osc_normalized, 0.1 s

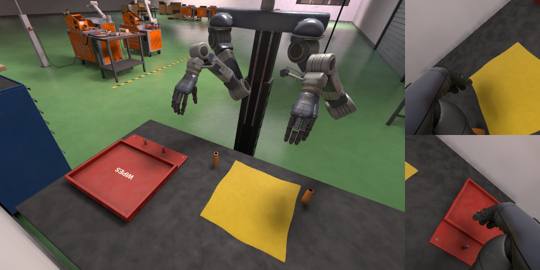R 484 -153 257, 0 0 -100, 100 0 0, 96, tips 15 -12 123, 21 106 124, 4 106 125, -13 107 122, -28 104 102. L 466 275 275, 0 0 -100, -100 0 0, 96, tips 15 12 123, 21 -106 124, 4 -106 125, -13 -107 122, -28 -104 102. Base. Camera 1107 264 654, -71 -39 -59, -50 87 3

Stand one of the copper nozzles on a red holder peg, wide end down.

[0.001, -0.002, -0.001, 0.000, 0.000, 0.000, -1.00, 0.000, 0.000, 0.000, 0.000, 0.000, 0.000, 0.000, 0.000, 0.000, 0.000, 0.000, 0.000, 0.000, 0.000, 0.000, 0.001, -0.002, 0.000, 0.000, 0.000, 0.000, -1.00, 0.000, 0.000, 0.000, 0.000, 0.000, 0.000, 0.000, 0.000, 0.000, 0.000, 0.000, 0.000, 0.000, 0.000, 0.000, 0.084, -0.068, 0.008]
